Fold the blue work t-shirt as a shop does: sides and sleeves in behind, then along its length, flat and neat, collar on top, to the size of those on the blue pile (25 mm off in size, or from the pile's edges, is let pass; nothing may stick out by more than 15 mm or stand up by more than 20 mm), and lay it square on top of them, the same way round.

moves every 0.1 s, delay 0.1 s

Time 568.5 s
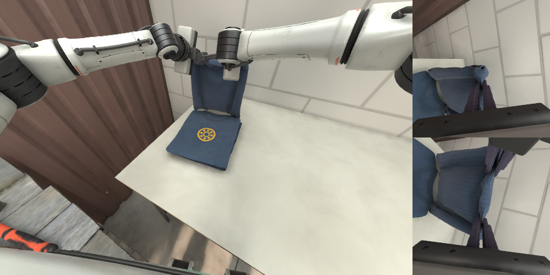C546 R528544394524541588507409541007e566503284 L494545406534542584520409537009e413519302 E508546

R491513477497500501500 L491512477497500501500
R492514478497501501500 L492514477
R493515478497501501500 L493516478497500500500
R492516478497500500500 L492517479497500501500
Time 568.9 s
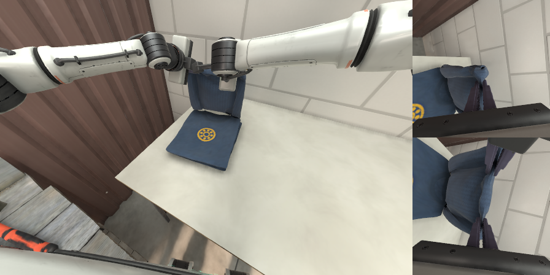C546 R525551384524545586508411545007e568502284 L491551396534545583521411540009e405520299 E508546

R493517479497500500500 L493517479497500501500
R493518479497500501500 L493518479497500501500
R493518479 L493518479
R493518480498500501500 L493518480498500500500e488502493
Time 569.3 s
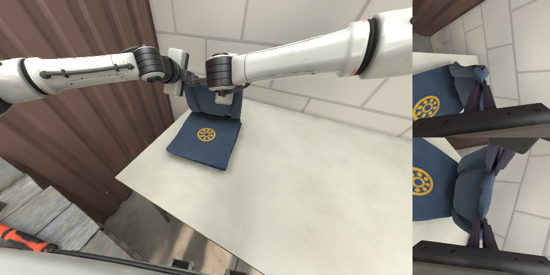C546 R522558375523548584509413548007e569502284 L487558386533549581522413543009e399523296 E508546

R493519480497500501500 L493519480498500500500e490504494
R493520481 L494519481498500501500
R493521481498501501500 L493520481498500501500
R493521482498501501500 L493520482498500500500
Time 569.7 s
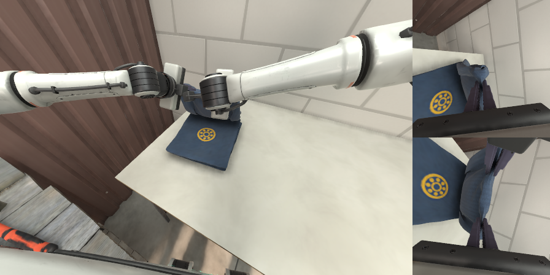C546 R519567366523551583511414550007e568504285 L484567378533551579523414546009e394526293 E508546

R494520482498500501500 L494521482497500500500
R494521482 L494521483
R494522483 L494521483
R494522484499501500500 L494522483499499500500
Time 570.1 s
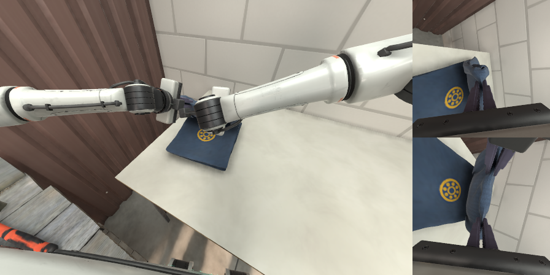C546 R516576358522553582511415552007e566508286 L482576370533553578523415548009e390530290 E508546

R494522484e492507503 L494523483
R495523484499500501500e492508503 L495523484499500500500
R495523484499500501500 L494523484499500500500
R494523484 L495523485
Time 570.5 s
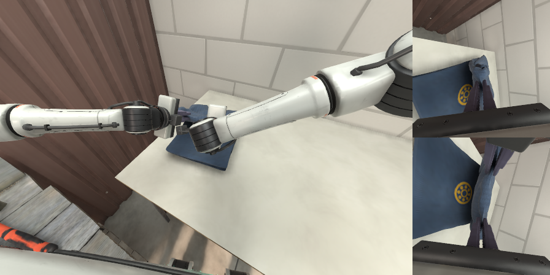C546 R514586351522554581513416553007e563512288 L479586363532554578523416549009e387535288 E508546

R495523485500501500500 L495523485
R495524486501501500500 L495524485501500499500e495511494
R495524486502500500500 L495524486501499498500
R494523484503500500500 L495523485502499497500
